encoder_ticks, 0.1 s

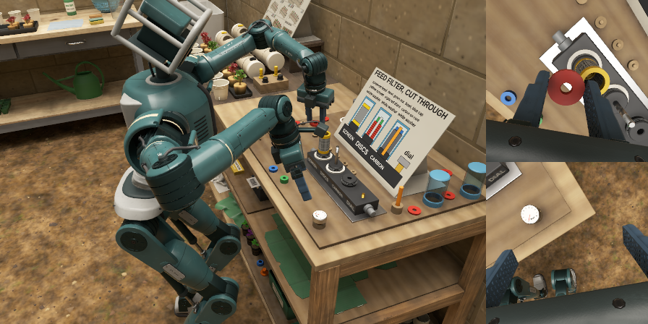R joints 140 66 -120 126 -82 81 56, 405 -266 238, 34 0 -94, 1 -100 0, 110. L joints 113 29 -106 95 -79 90 119, 485 139 190, 9 15 -98, 83 -56 -1, 37. Torso joints 335. Base. Camera 306 -1074 834, -5 83 -55, 100 3 -4
3637,2794,684,3484,1117,2971,2690,110,3336,2380,846,3129,1151,3072,3397,37,335,0,0,2048

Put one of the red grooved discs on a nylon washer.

3637,2794,684,3483,1118,2971,2689,110,3310,2261,868,2984,1148,3069,3290,29,335,0,0,2048
